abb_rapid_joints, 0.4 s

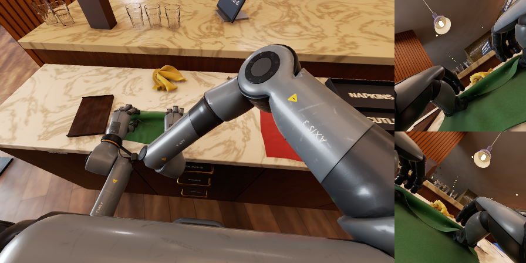R joints 99 1 -113 94 -164 99 -43, 514 134 27, 75 8 -65, 65 1 76, 22, tips 17 28 123, 25 67 125, 6 67 125, -14 64 121. L joints -29 15 -7 121 -15 -5 28, 507 288 27, 76 -6 -65, -65 1 -76, 21, tips 17 -29 123, 25 -65 124, 6 -66 124, -14 -60 121. Torso joints 704. Base. Head 5 56. Camera 121 6 527, 56 5 -83, 8 -100 0
T_ROB_R: MoveAbsJ [99.5,0.6,-113.4,93.5,-164.5,99.0,-43.1], vmax, fine, tool0;
T_ROB_R: g_MoveTo 22.1;
T_ROB_R: Set_thumb [16.9,28.3,123.2];
T_ROB_R: Set_index [25.3,66.7,125.0];
T_ROB_R: Set_middle [5.6,67.2,124.7];
T_ROB_R: Set_ring [-14.1,63.7,120.6];
T_ROB_L: MoveAbsJ [-28.5,14.7,-6.7,120.6,-14.8,-4.7,28.5], vmax, fine, tool0;
T_ROB_L: g_MoveTo 20.8;
T_ROB_L: Set_thumb [17.0,-28.5,123.2];
T_ROB_L: Set_index [25.2,-65.0,124.3];
T_ROB_L: Set_middle [5.6,-66.5,124.1];
T_ROB_L: Set_ring [-13.8,-60.3,121.1];
Set_torso [703.7];
Set_base [0.0,0.0,0.0];
Set_head [4.7,55.8];

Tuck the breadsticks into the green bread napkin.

T_ROB_R: MoveAbsJ [99.4,-0.7,-114.5,92.4,-164.4,99.6,-42.1], vmax, fine, tool0;
T_ROB_R: g_MoveTo 26.3;
T_ROB_R: Set_thumb [16.8,25.9,123.3];
T_ROB_R: Set_index [25.2,68.4,125.0];
T_ROB_R: Set_middle [5.6,68.3,124.6];
T_ROB_R: Set_ring [-14.9,68.7,120.7];
T_ROB_L: MoveAbsJ [-28.6,13.6,-6.5,119.5,-15.0,-2.8,27.8], vmax, fine, tool0;
T_ROB_L: g_MoveTo 28.7;
T_ROB_L: Set_thumb [17.0,-23.7,123.6];
T_ROB_L: Set_index [25.1,-68.0,124.2];
T_ROB_L: Set_middle [5.6,-68.5,124.1];
T_ROB_L: Set_ring [-14.9,-68.4,121.1];
Set_torso [707.2];
Set_base [-0.1,0.0,0.0];
